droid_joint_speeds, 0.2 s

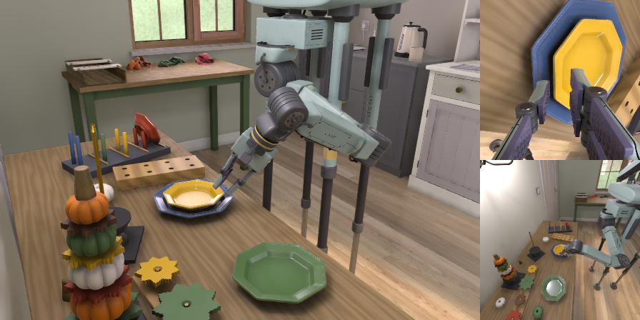R joints -97 66 68 112 77 96 -41, 604 205 77, 25 -52 -82, 36 -74 58, 22. Torso joints 615. Base. Camera 1159 877 499, -61 -69 -38, -75 66 0

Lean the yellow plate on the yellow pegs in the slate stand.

[0.00, -0.11, 0.15, 0.09, 0.15, -0.10, -0.03, 0.82, 0.001, 0.000, 0.000, 0.00]
